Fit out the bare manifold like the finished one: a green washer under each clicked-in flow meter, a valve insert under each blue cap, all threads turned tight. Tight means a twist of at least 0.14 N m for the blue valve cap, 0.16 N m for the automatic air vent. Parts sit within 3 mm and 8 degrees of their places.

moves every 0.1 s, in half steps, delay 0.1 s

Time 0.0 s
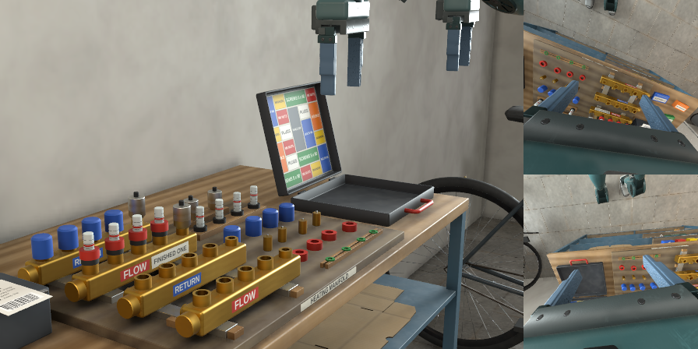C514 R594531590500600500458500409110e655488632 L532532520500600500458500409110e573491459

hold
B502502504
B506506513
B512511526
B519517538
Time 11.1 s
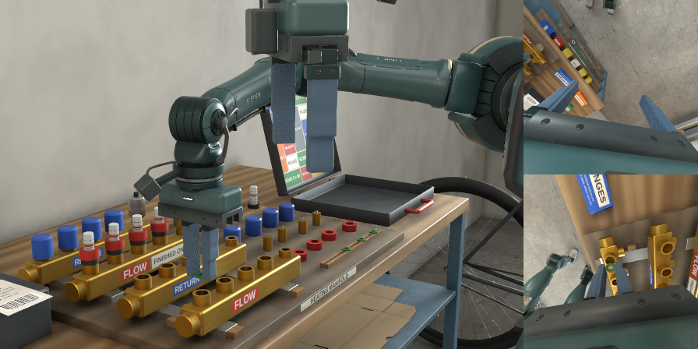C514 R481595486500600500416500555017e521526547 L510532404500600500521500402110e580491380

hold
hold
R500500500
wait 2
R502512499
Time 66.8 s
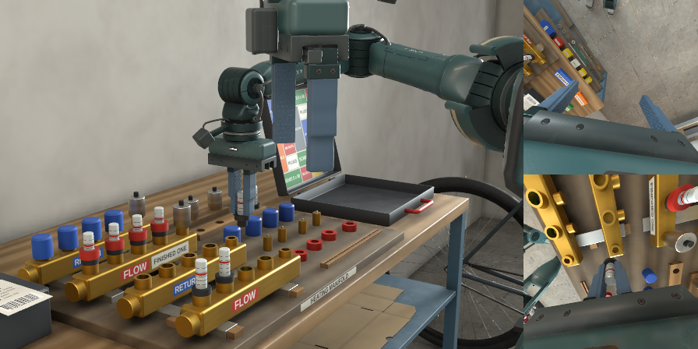C514 R494589543500600501416500554015e546522595 L510532404500600500521500402110e580491380

R507494393e450480441
R507494393e452480436
R506496398
R506498405
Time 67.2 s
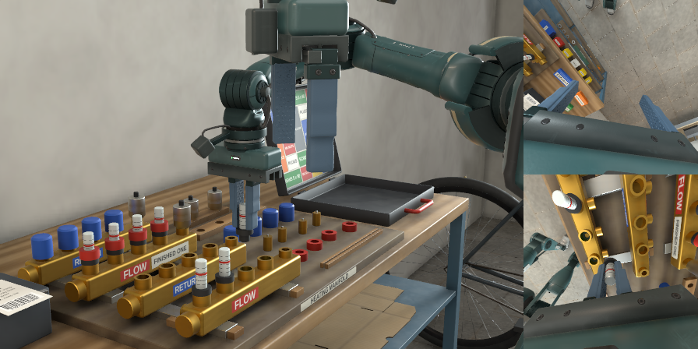C514 R496588517500600501416500554015e535518581 L510532403500600500521500402110e580491380

R504500430
R504502456
R501504478
R499506494
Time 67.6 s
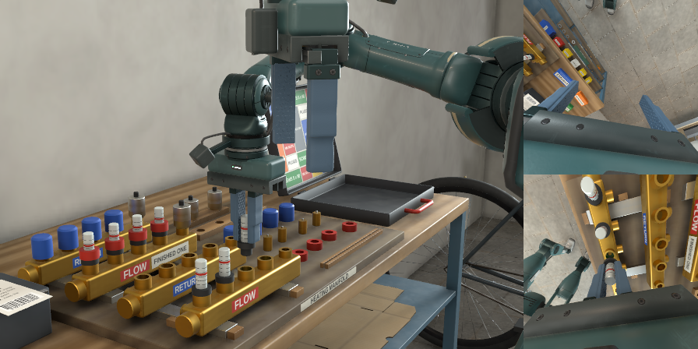C514 R496589508500600500416500554015e530517573 L510532404500600500521500402110e580491380

hold
R501502502
R501502502
hold
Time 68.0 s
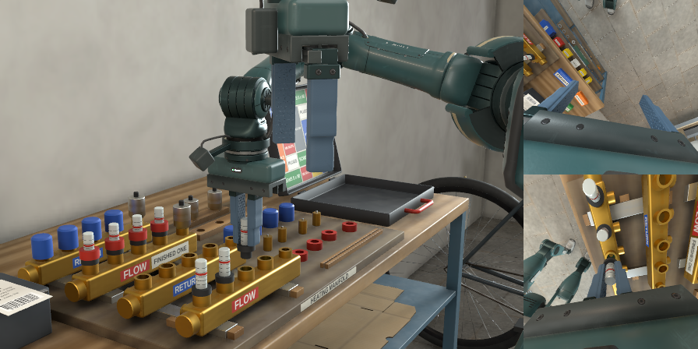C514 R496589508500600500416500554015e530518573 L510532404500600500521500402110e580491380

hold
hold
R500512500
R498524501
R498532501
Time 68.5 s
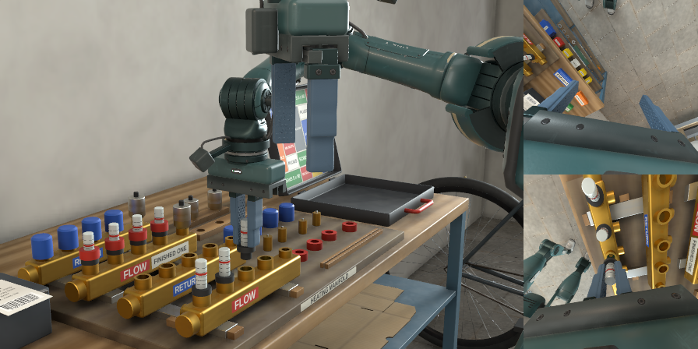C514 R496591509500600500416500554015e530519573 L510532403500600500521500402110e580491380

R500532500
R500528500
R500522500
R500520500
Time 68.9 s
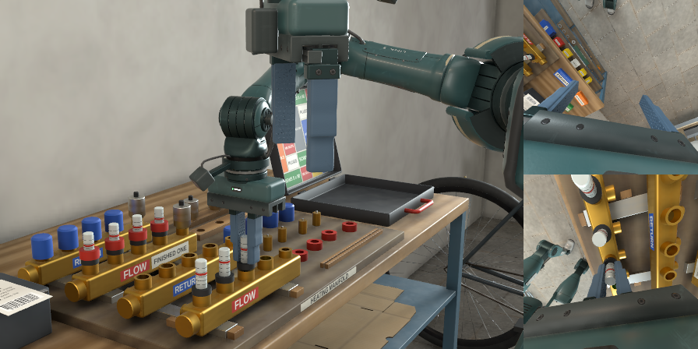C514 R496597509500600500416500554015e529521573 L511532403500600500521500402110e580491380

R500528500
R500534500
R500536500
R501538502
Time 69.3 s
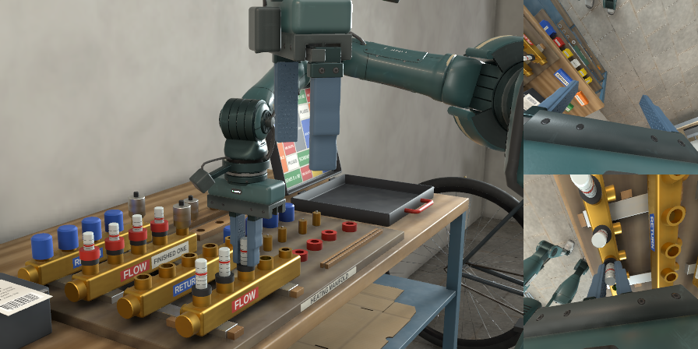C514 R496597508500600500416500554015e529522573 L511531404500600500521500402110e580491380

hold
hold
R500528500
R500520500e499500498
R500508500e500492496
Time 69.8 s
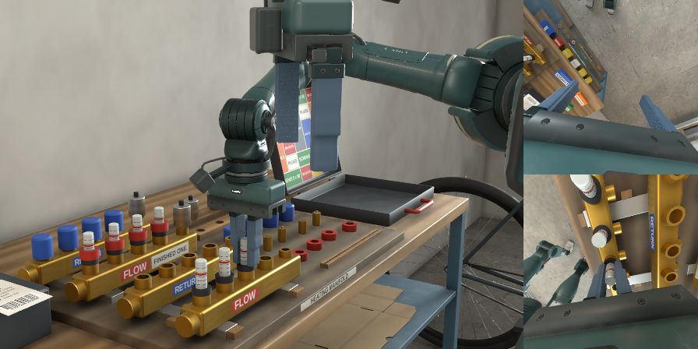C514 R496597508500600500416500554015e529521573 L511532404500600500521500402110e580491379

R500500500e501492497
R500496500e500498500
R500494500
hold
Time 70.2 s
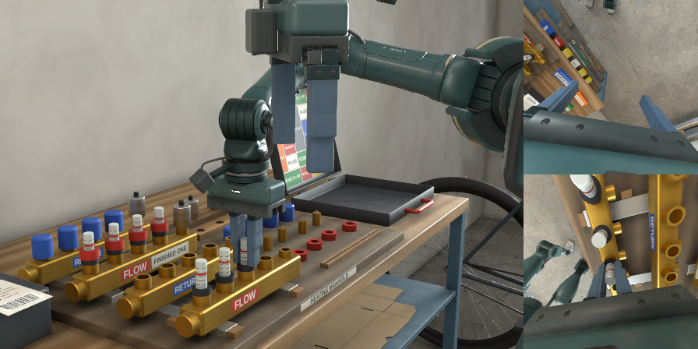C514 R496597508500600500416500554015e529521573 L510532403500600500521500402110e580491380

hold
R500496500500500500510
R500498500500500500508
R500500500
hold
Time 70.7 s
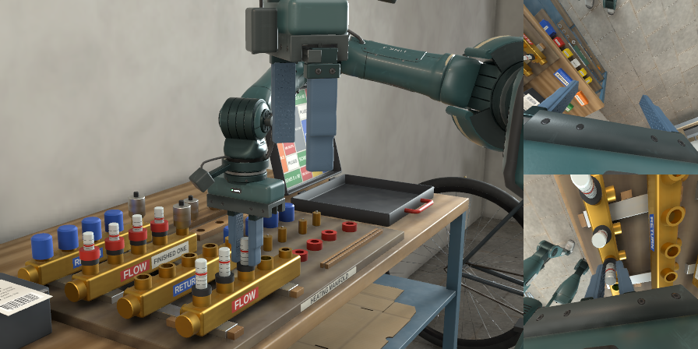C514 R496597508500600499416500554023e529521573 L511532404500600500521500402110e580491380

hold
hold
hold
hold
R500474500
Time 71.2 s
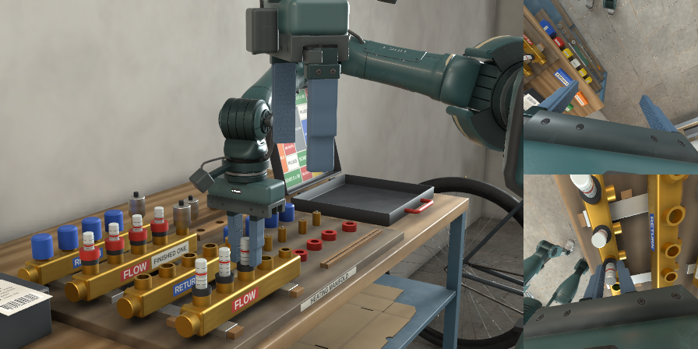C514 R496597509500600500416500554023e529521573 L510532403500600500521500402110e580491380

R501446502500500500509
R501426513
R502418529
R502426557
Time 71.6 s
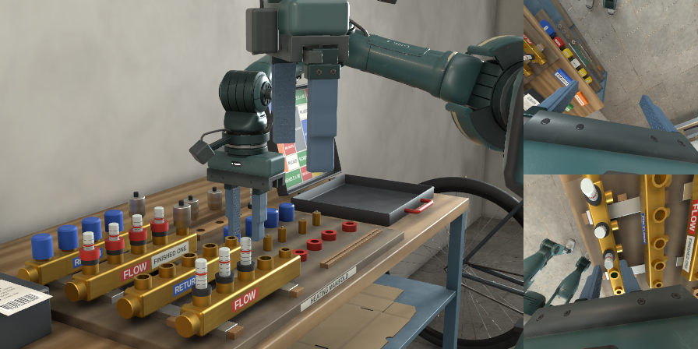C514 R496580513500600500416500554032e532515577 L510532403500600500521500402110e580491380

R502446581
R501464598e548496564
R501478605
R502492607
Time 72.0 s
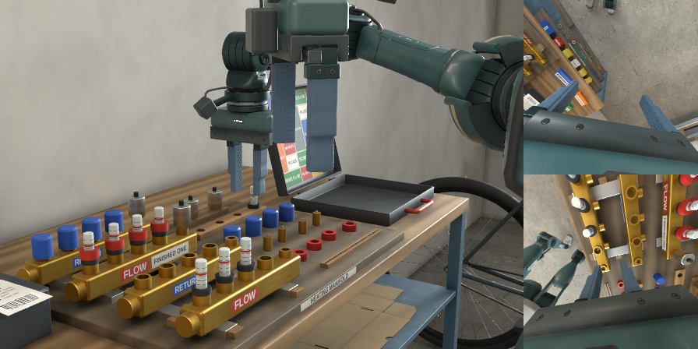C514 R496573535500600499416500554032e543515591 L510532403500600500521500402110e580491379

R501500609
R500506608
R502510607
R502514607
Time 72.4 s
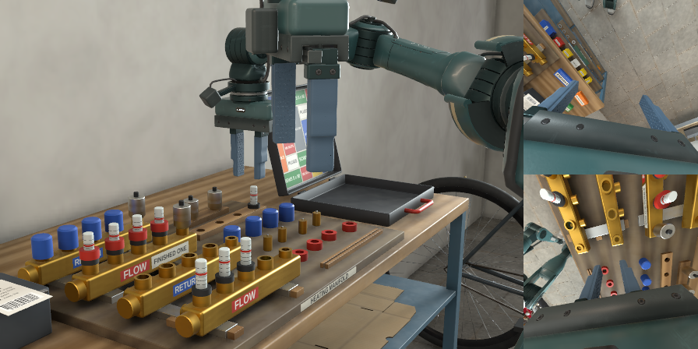C514 R496574555500600499416500554032e555522603 L510532403500600500521500402110e580491379

R502516607
R501518605
R501520605
R499522603
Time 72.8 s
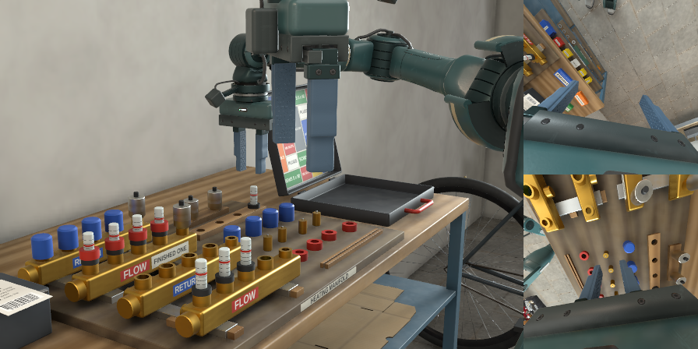C514 R497579582500600500416500554032e565528610 L510532404500600500521500402110e580491379

R501524605
R501526605
R501526605
R501528602
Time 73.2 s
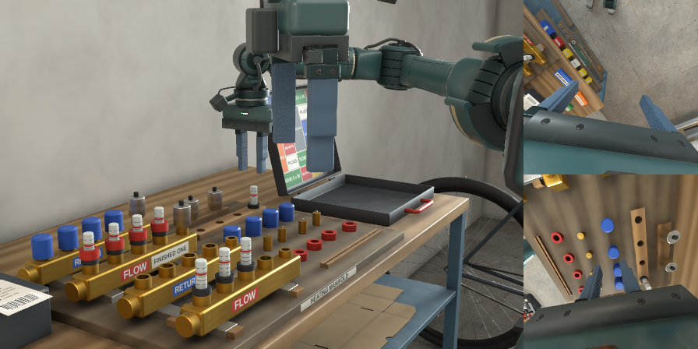C514 R497584605500600500416500554032e571532612 L510532403500600500521500402110e580491379

R501530602
R500530600
R500532600
R501530591
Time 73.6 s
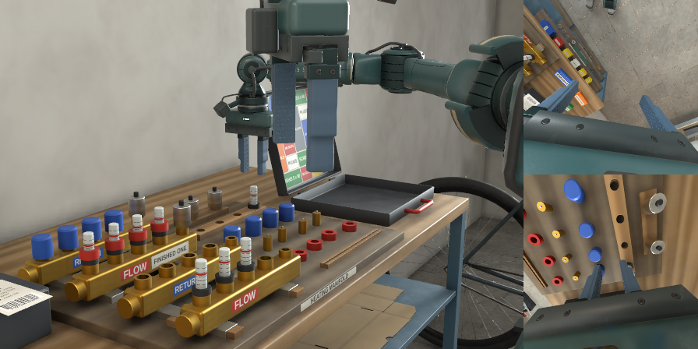C514 R497590624500600500416500554032e571533613 L510532404500600500521500402110e580491379

R501528579e479492489
R499522552e482492490
R498514527e487494494
R499508510 L500500500
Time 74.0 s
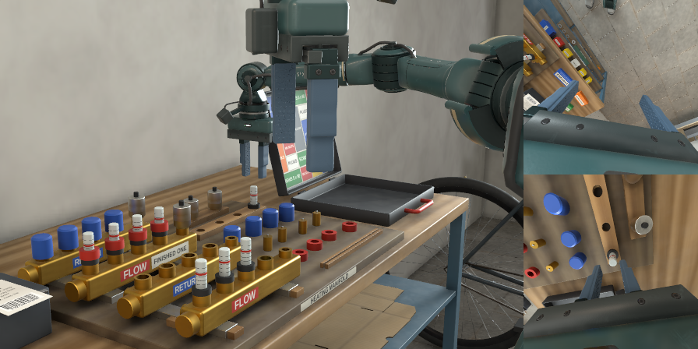C514 R497595637500600500416500554032e567532611 L510532403500600500521500402110e580491380

R499506503
hold
hold
R499500498
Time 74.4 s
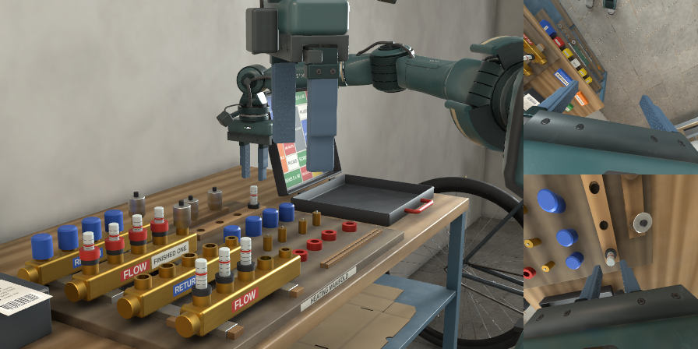C514 R497596637500600500416500554032e567532611 L510532404500600500521500402110e580491380

hold
hold
R500512500
R500524500500500500492
R500536500
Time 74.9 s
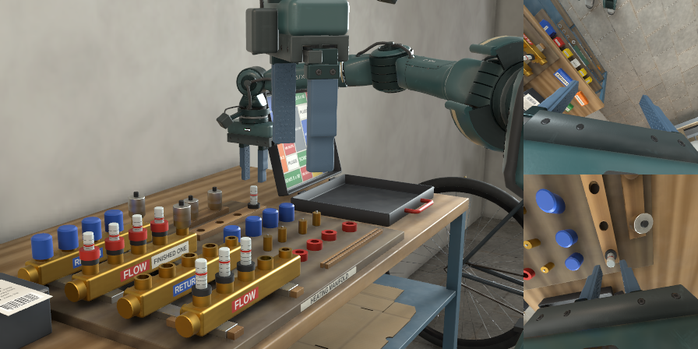C514 R497599637500600500416500554028e566533611 L510532404500600500521500402110e580491380

R499544498
R498546501
R498544501
R500530500
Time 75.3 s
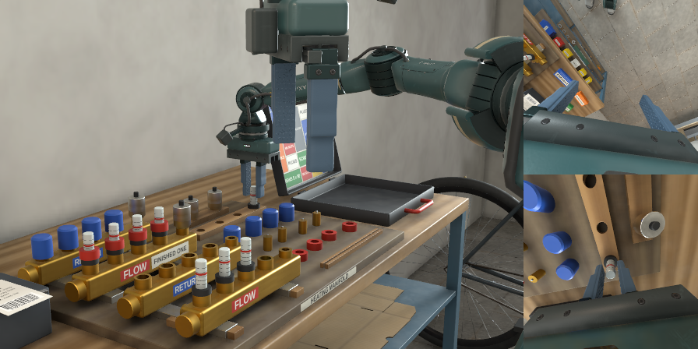C514 R497608637500600500416500554024e564534610 L510532404500600500521500402110e580491380

R500512500
hold
hold
R500500500500500500488
hold
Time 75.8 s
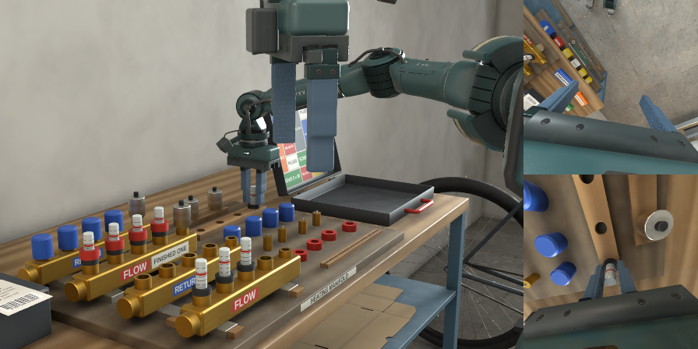C514 R497610637500600500416500554023e564535609 L510532404500600500521500402110e580491380

hold
hold
hold
R500500500500500500497
R500500500500500500497
R500500500500500500497
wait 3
R502476499
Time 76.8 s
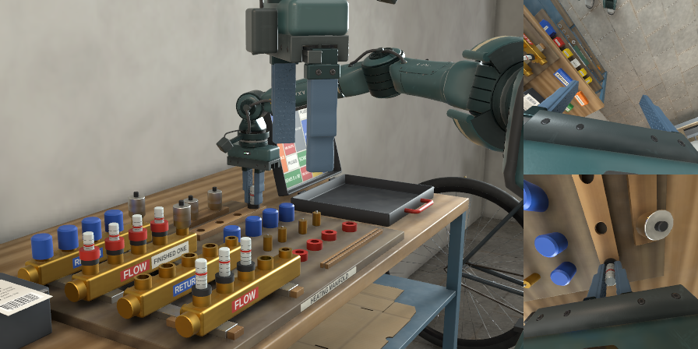C514 R497610637500600500416500554015e564535609 L510532404500600500521500402110e580491380

R501454495
R501452474
R503460451
R504466425
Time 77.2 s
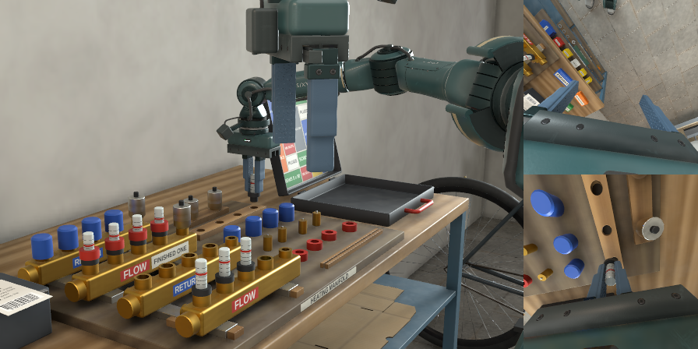C514 R497601631500600500416500554015e569534612 L510532404500600500521500402110e580491380

R505470404
R506474394
R506478391
R506484394
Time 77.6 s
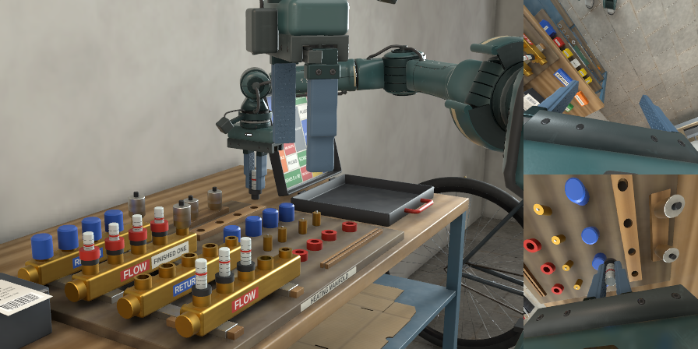C514 R498595609499600501416499554015e573534613 L510532404500600500521500402110e580491380

R506486391
R506488391
R505488392
R505490392
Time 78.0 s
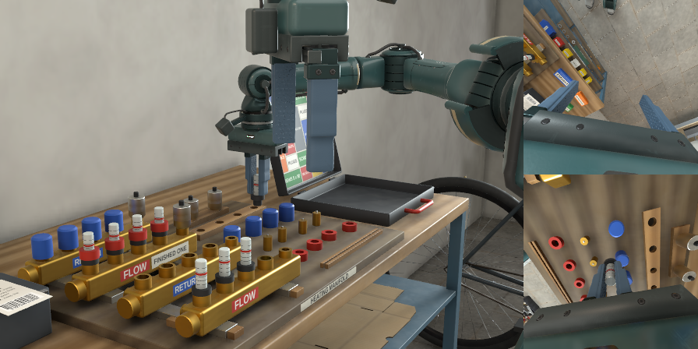C514 R500592585500600500416499554015e570533612 L510532404500600500521500402110e580491380

R505490389
R506492391e456478478
R505492392e450472472
R506490391
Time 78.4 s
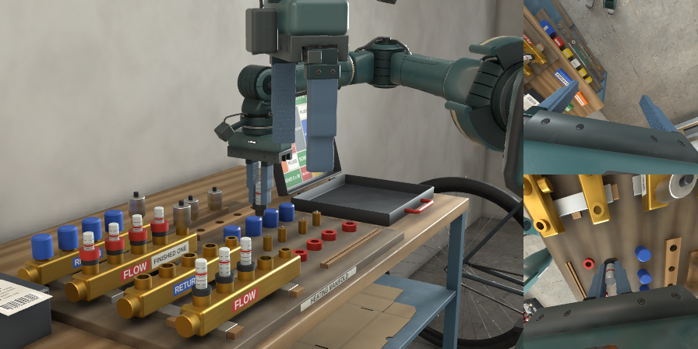C514 R501590561500600500416500554015e560528607 L510532404500600500521500402110e580491380

R505492392
R505494392
R506496391
R507496395e439476439
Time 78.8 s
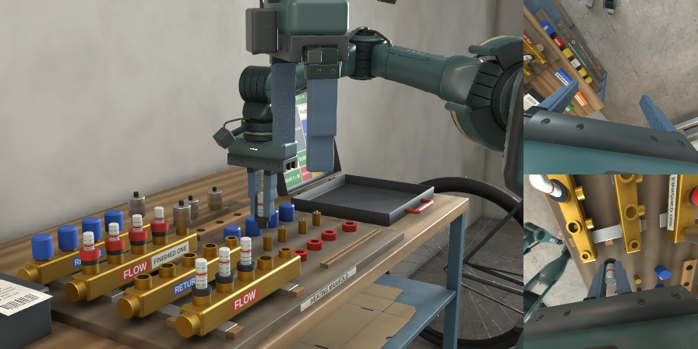C514 R503588534500600500416500554015e547524597 L510532404500600500521500402110e580491380

R504498402e447474439
R502500426
R503502454
R503504477
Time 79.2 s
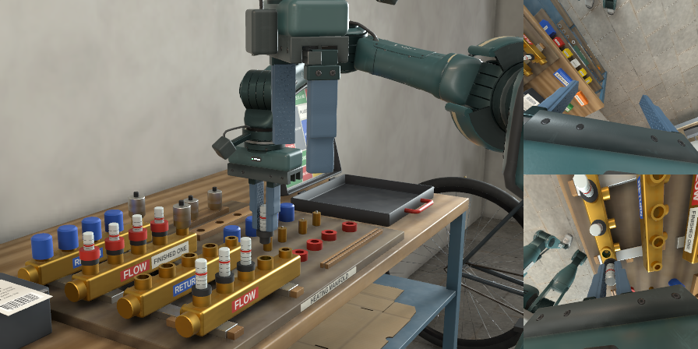C514 R503588521500600500416500554015e538520586 L510532403500600500521500402110e580491380

R500506493
R499506498
hold
hold
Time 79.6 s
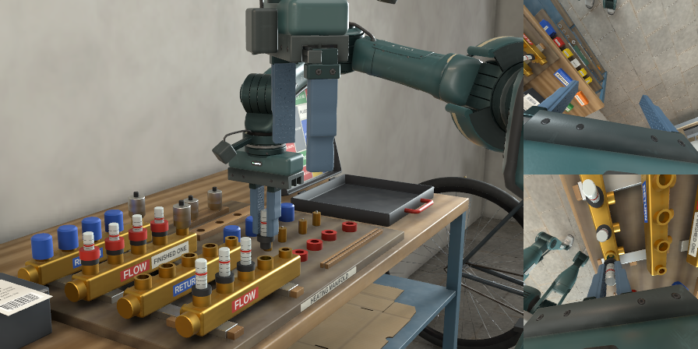C514 R503589520500600500416500554015e537520585 L510532404500600500521500402110e580491380

hold
R498512501
R498524501
R500532500
R499532498
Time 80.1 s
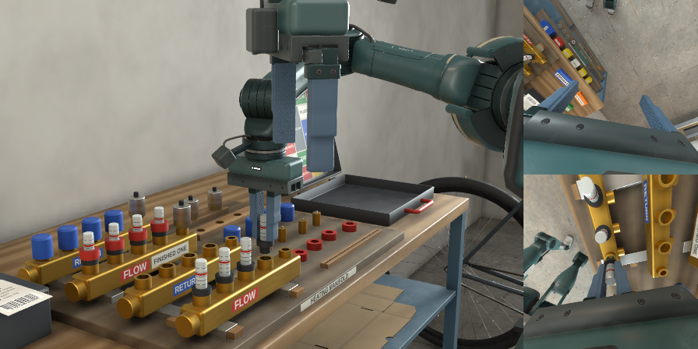C514 R503593520500600500416500554015e536522585 L510532404500600500521500402110e580491380

R500528500
R500524500
R500524500
R501530502
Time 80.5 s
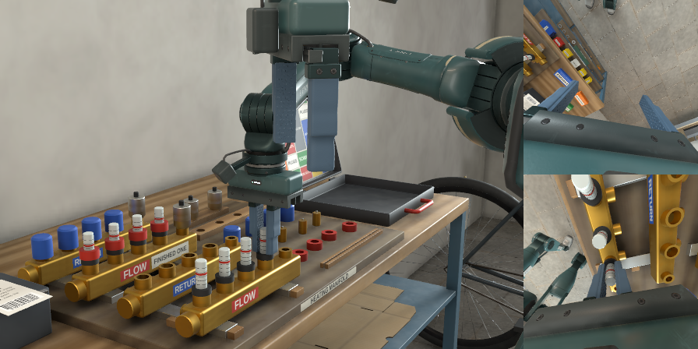C514 R503597520500600499416500554016e536524585 L511531404500600500521500402110e580491380

R501536502502500499500
R499540503
hold
hold
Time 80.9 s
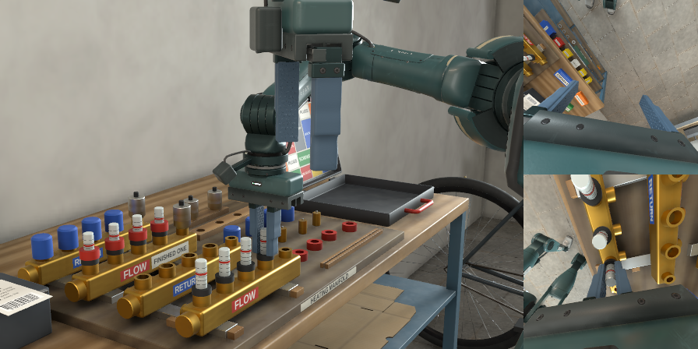C514 R503597520500600500416500554016e535524585 L511531404500600500521500402110e580491380

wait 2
R499530503
R499520503
R498510501
R500500500
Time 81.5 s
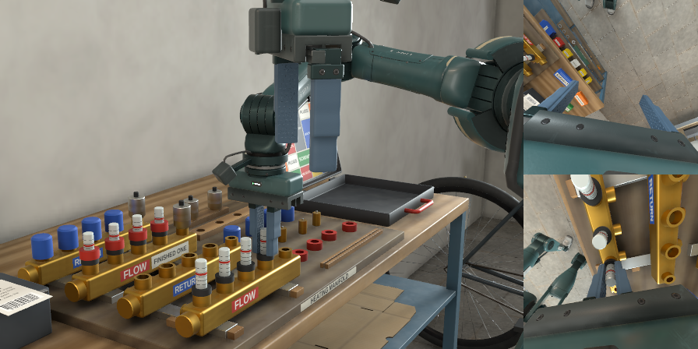C514 R503597520500600500416500554016e536524585 L511532403500600500521500402110e580491380

R500496500
R498494501
hold
hold
R498496501500500500510
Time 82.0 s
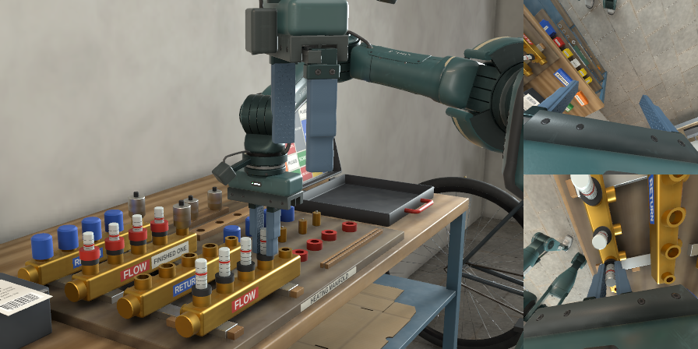C514 R503597520500600500416500554015e536524585 L510532403500600500521500402110e580491380

R500500500500500500508
hold
hold
hold
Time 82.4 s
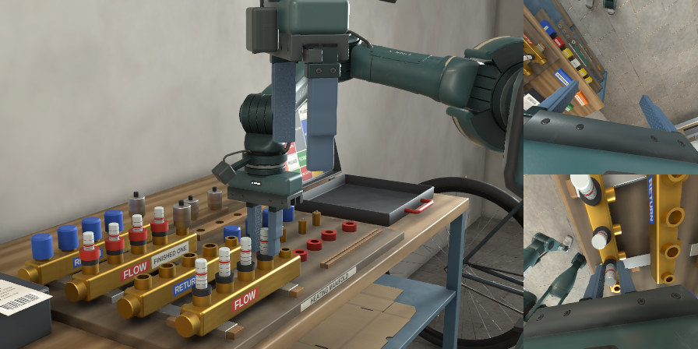C514 R503597520500600500416500554023e536524585 L510532404500600500521500402110e580491380

hold
hold
R501486506
R504472514500500500524
R512472535
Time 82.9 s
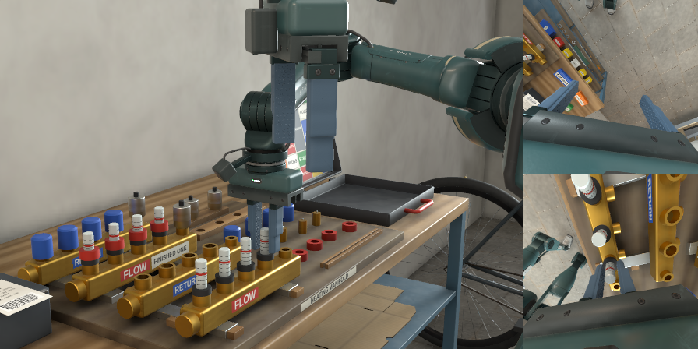C514 R504593522500600500416500554032e537523586 L510532403500600500521500402110e580491380

R521484558e541498548
R526498578e556508562
R531512589e569516568
R533522592
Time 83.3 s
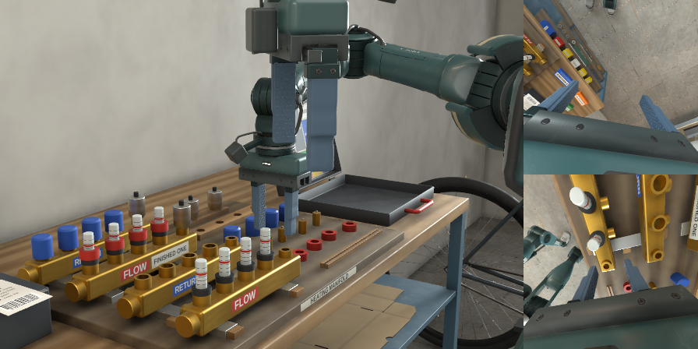C514 R509593537500600499416500554047e549525599 L510532404500600500521500402110e580491380

R532528591
R532534588
R532536584
R525536569
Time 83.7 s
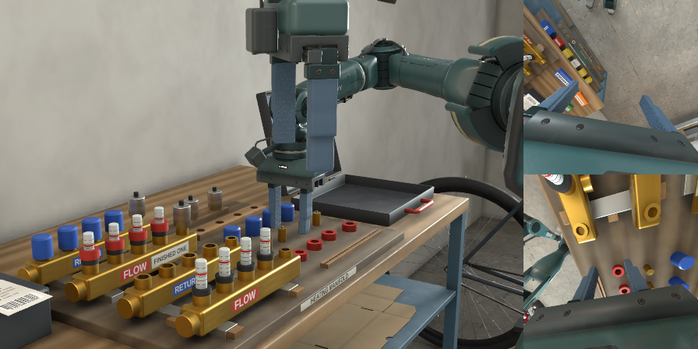C514 R517601558500600499416500554047e566532611 L510532404500600500521500402110e580491380

R517534551
R509526530
R503518512
R501510502
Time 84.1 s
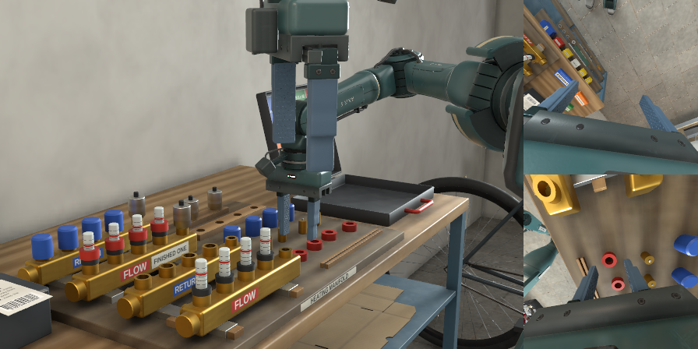C514 R518606563500600500416500554047e573535613 L510532404500600500521500402110e580491380

R500504500
R500502500
hold
hold
hold
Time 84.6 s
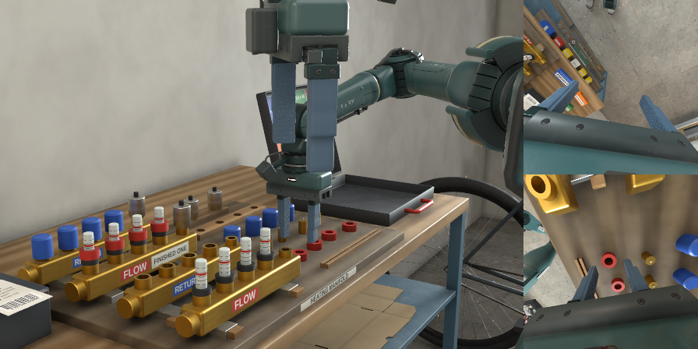C514 R518606563500600500416500554047e573535613 L510532404500600500521500402110e580491380

R502516496
R504534495500500500492
R502538496
R500532500
